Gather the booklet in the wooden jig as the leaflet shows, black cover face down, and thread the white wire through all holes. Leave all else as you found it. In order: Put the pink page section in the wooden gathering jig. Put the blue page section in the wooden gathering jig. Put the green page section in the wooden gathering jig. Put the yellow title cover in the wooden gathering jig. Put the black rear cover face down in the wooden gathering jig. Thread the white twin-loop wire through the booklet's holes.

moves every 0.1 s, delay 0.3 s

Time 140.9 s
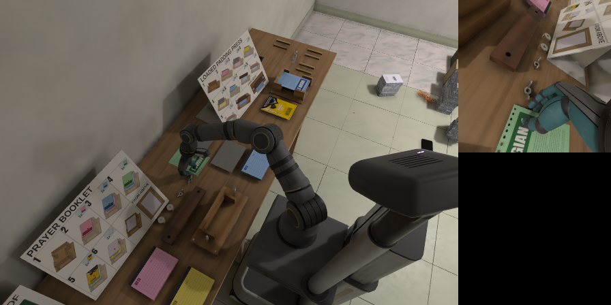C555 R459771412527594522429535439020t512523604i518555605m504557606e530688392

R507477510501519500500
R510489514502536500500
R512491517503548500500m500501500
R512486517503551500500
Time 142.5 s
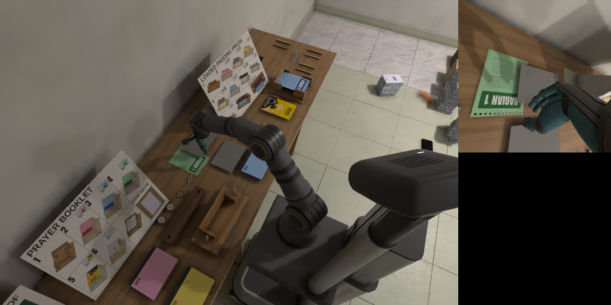C555 R473758430522591465476540588020t512523604i518555605m504555605e527674378

R510514510500533498500
R504521504
R501525501
R500523500500500500500
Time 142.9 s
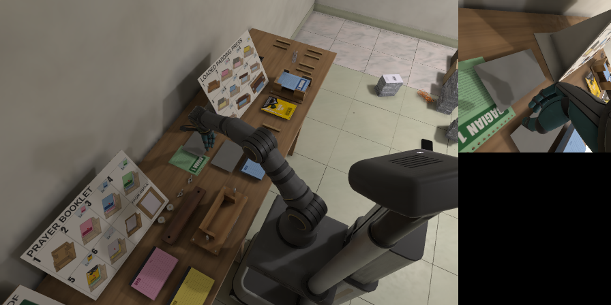C555 R478760436500590457536541584020t512523604i518555605m504555605e522679379

R500518500
R500511500
R500506500
hold
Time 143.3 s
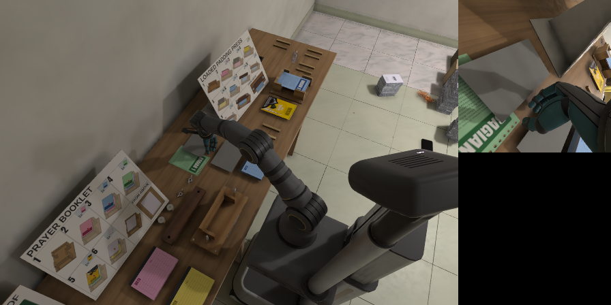C555 R478769437498590457541540582020t512523604i518555605m504555605e520684382

hold
Ri500502501
hold
R498501496i500503501
R490501482
R483500468i501504501
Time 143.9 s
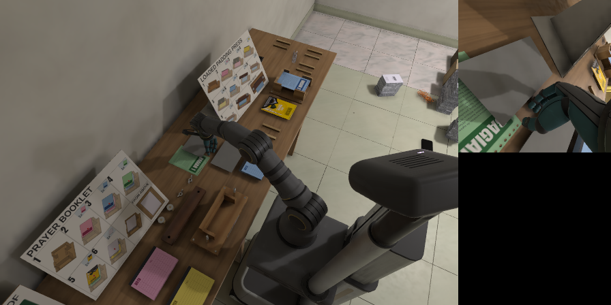C555 R478771437498590457541540582019t512523604i517553605m504555605e520685382

R485500471
R492501484
Ri500499501
Ri500496500
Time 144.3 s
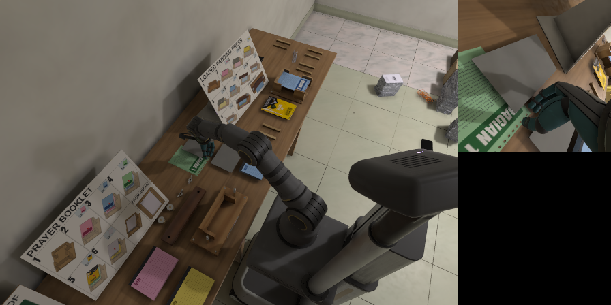C555 R475770430498590457541540582020t512523604i518555605m504555605e519683379

Ri500495500
Ri500494499
Ri500493499
Ri500492499
Ri500491499
Ri500491498
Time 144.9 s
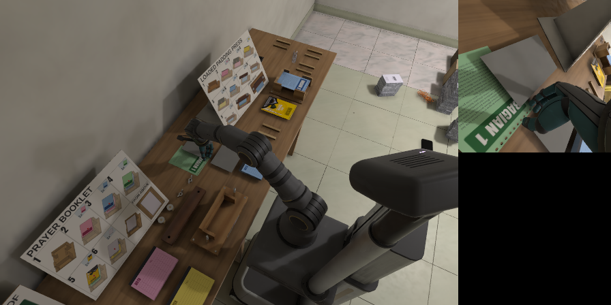C555 R474770429498591458542539582022t512523604i518560606m504555605e518682377

Ri500490498
Ri500489498
Ri500489497
R498504495t500497500i500492497m500503500
R500503500t500496500m500504500
R503500505
R504493508
R504484507i500495499
R502475502i500503501
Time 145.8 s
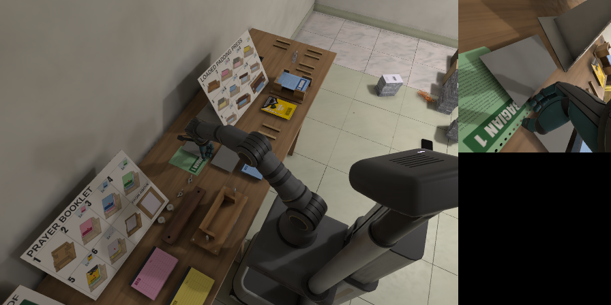C555 R474770429498591458542539582025t512521604i518559605m504558605e518683378

R498472495500497500500i500506502
R490480485504482501500i500506501
R484491475508465502500
R480493469510453504500i500502500e514472476
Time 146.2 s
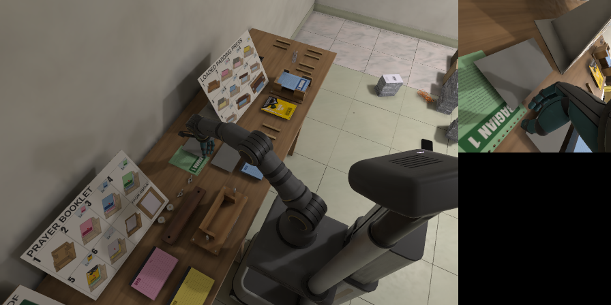C555 R475767431498590457541540582024t512520604i518552604m504559605e520681378

R480490468511449505500e519472478
R481493468510449507500
R481501468509449508500
R482508468507450509500
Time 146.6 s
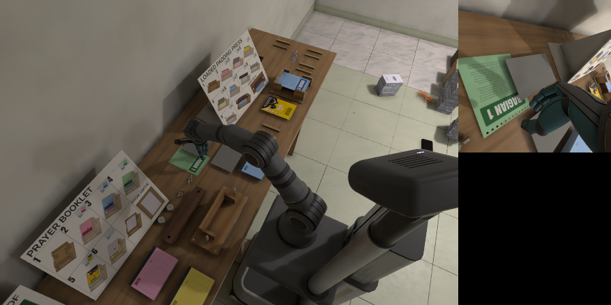C555 R471760424510593465508534594027t512519604i518559605m504559605e523673371

R482510469505450510500
R483511469502449512500
R484510471501452512500
R489506482501468509500
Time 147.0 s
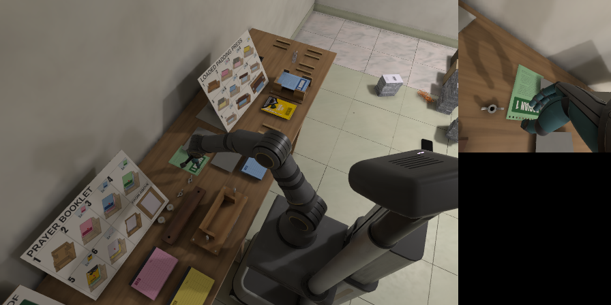C555 R464760412517598487445520581027t512519604i518559605m504559605e530665366

hold
R498500499
hold
R500500500499500500500
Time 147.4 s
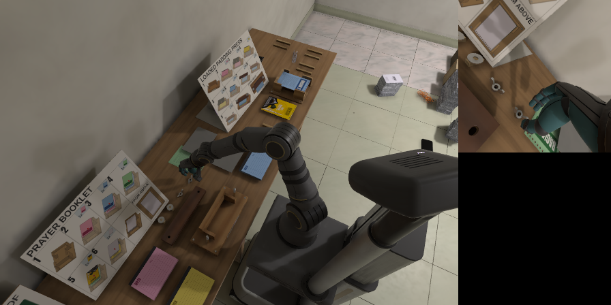C555 R459763402509600497409509539027t512519604i518559605m504559605e537666373

hold
hold
R501511501
R501521500
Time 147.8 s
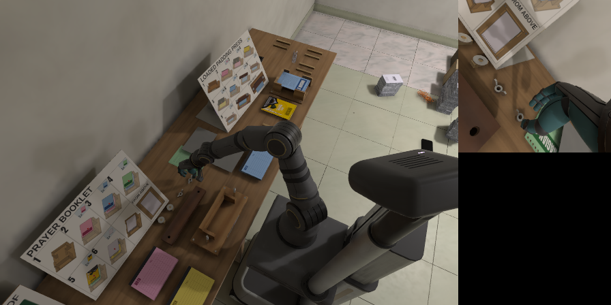C555 R458763402507600498406507534027t512519604i518559605m504559605e537666375

R501524500
R501517500
R500508500
R500503500
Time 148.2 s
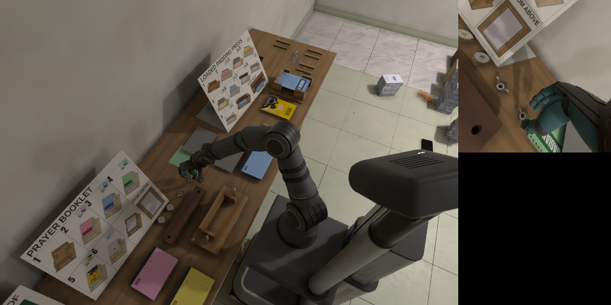C555 R458767401507600497406507533027t512519604i518559605m504559605e536667376

hold
hold
Rt501503500i500498500m500497500
Rt501505500i500496500m500495500
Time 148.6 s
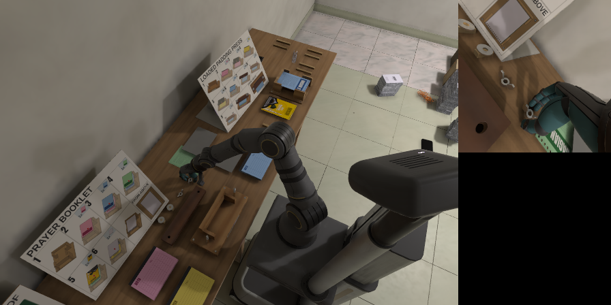C555 R458771401507600497406507534027t512519604i518559605m504559605e533669376

Ri500496500m500495500
Rt500504500i500496500m500495500
Rt500503500i500496500m500495500
Rt500503500i500496500m500495500
Rt500504500i500496500m500495500
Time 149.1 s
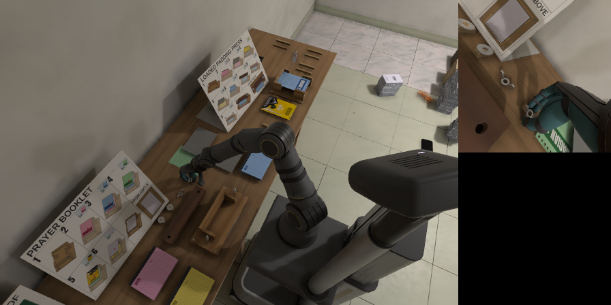C555 R458771401507600497406507534019t513524604i518555605m504555605e533669376

Ri500495500m500495500
Rt500499500i500497500m500500499
Rt500509497i500495498m500497498
Rt502520492i499489495m500494496
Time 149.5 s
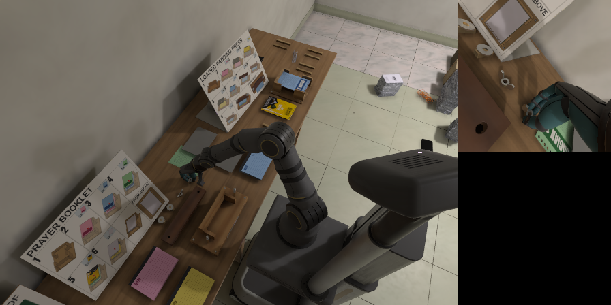C555 R458771401507600497406507534011t513526605i518551605m504549606e533669376

Rt502524491i499488495m500493497
Rt502517493i499491496
Rt501514494i499491496
Rt502515494i499490496
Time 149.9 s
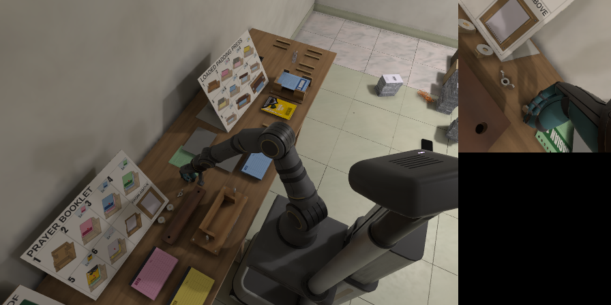C555 R458771401507600497406507534008t513528604i518549605m504549605e533669376

Rt502516493
Rt502517493i499489496m500493497
Rt502518492i499489495
hold
